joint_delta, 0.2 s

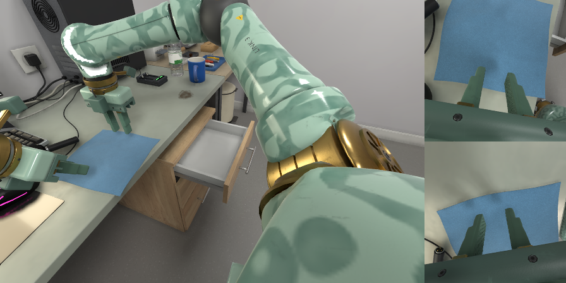R joints -29 133 45 83 142 -91 -46, 645 -369 780, 0 -1 -100, -99 -13 0, 30. L joints 112 -8 -78 62 -112 77 -36, 621 -208 790, 6 -57 -82, -99 -12 0, 30. Torso joints 59. Camera 247 -79 1091, 29 -70 -65, -93 -38 0

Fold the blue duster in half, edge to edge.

R485494499504480525495500 L477505494503496479495500
